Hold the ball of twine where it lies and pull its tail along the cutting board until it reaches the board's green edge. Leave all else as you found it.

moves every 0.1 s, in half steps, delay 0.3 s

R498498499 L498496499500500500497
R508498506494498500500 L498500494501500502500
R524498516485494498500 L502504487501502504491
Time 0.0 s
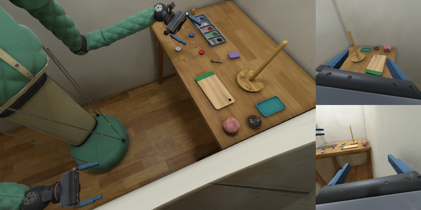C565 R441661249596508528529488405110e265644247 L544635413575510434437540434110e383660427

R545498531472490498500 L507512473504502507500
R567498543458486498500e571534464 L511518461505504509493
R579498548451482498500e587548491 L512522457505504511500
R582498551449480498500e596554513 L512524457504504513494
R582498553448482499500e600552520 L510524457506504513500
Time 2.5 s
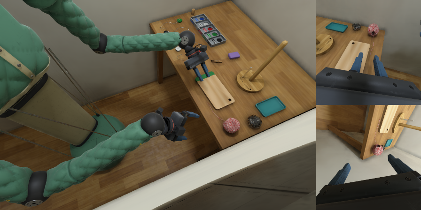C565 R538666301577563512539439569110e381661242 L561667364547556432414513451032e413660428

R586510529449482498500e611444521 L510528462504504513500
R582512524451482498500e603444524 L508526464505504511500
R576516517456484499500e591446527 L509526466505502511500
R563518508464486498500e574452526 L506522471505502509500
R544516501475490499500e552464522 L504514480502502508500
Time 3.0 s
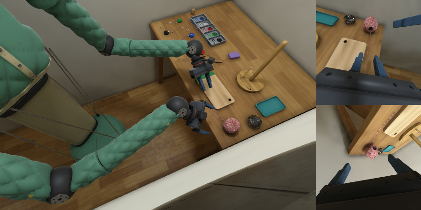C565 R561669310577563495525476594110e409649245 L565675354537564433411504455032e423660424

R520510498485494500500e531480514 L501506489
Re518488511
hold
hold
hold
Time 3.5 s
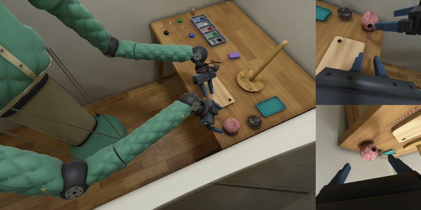C565 R574674311579560487516500599110e424639249 L567680349532568434410500456032e428660421

hold
hold
R496494499 L498494499
L496492499
hold
hold
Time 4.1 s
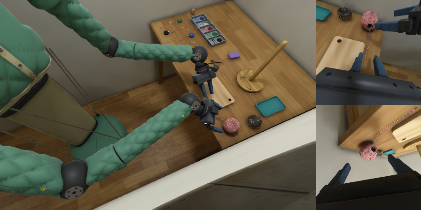C565 R574674311579561487516500599110e424639249 L567680349532568434410500456032e428660421

hold
R508504498 L502500487502500499484
R520514496 L507504475
R536524494 L513512459500500500500
R545534491 L517518451
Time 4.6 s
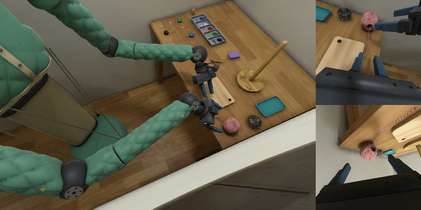C565 R574674311579561487516500599110e424639249 L566680349532568434410500456032e428660421

R549536490 L516524447
R549536490 L517526451
R543530491e545464541 L510532462
R534524494499500498486e542466536 L505532475
R524516495 L501526489
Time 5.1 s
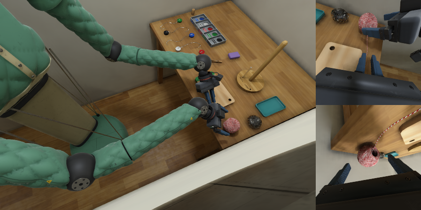C565 R585682309579561487516500599110e430635255 L571685338532568434410500456016e433661414

R515510495500500500462 L501518496
L500516500
L500518500
R498498499 L500516500
L500514500
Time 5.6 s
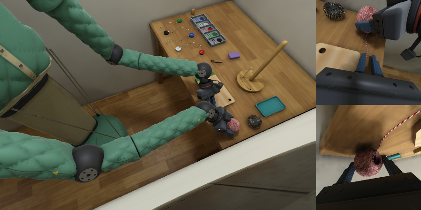C565 R593688308579560487516500599077e437630261 L573693333532568434410500456016e434662409

L498508501
hold
hold
hold
L498504501502500499485
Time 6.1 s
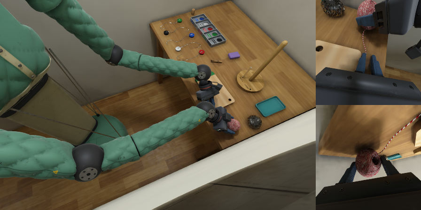C565 R593688308579560487516500599070e437629262 L573696333532568434410500456015e434662408

hold
hold
R498498499
L498502501
L498480501
L498454501
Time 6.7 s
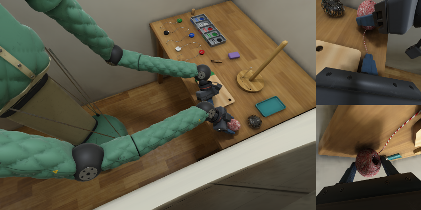C565 R593688308579560487516500599069e438629262 L573696334532567434410500456000e434662408

L509450508
L520466519500498500500
L528486531501496502500
L528492540501494502500
L520494532
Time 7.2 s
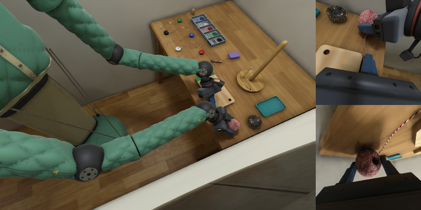C565 R593688308579560487516500599069e437630262 L574689335532568434410501456000e435662409

hold
hold
hold
hold
L487498498499496498517
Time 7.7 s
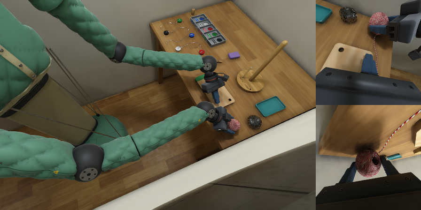C565 R593688308579560487516500599069e437630261 L580688341534568435411499454000e439660411

L476496497499492498500
L458496494500486500500
L452496493500482500500
L455508495500482500500e450516486
L467514495500484500500e464512484
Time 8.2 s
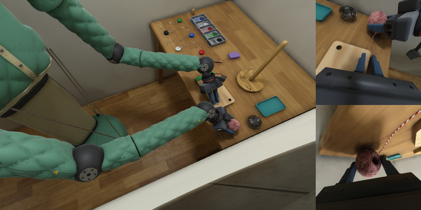C565 R593688308579560487516500599070e437630261 L577688341537568436413500450017e436661410

L484516496500488500500
L493518498500492500500
L499518502
L501518502
R498498499 L500516500
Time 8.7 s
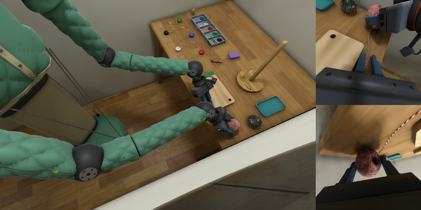C565 R593688308579560487516500599070e437630262 L569691340545568442421500439017e423665407

L498514499
hold
L496504499
hold
hold
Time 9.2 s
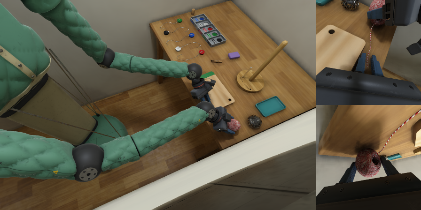C565 R593688308579560487516500599069e437630262 L569696340545568442422500438017e422665406

L498504499500500500483
hold
hold
L498504499
L498492499502500501500
L498472499
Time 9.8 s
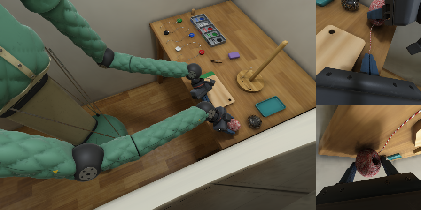C565 R593688308579560487516500599070e437629262 L569696340546567442422500438000e422665406

L507458502
L520466511
L532480522500498500500
L538490530e545486512
L531494526
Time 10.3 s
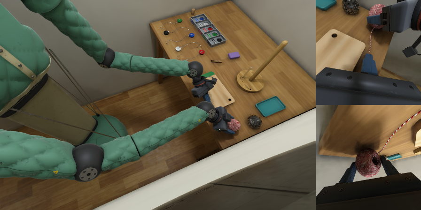C565 R593688308579560487516500599070e437630262 L570691341546568443422500438000e423665406

L515496514
hold
hold
hold
hold
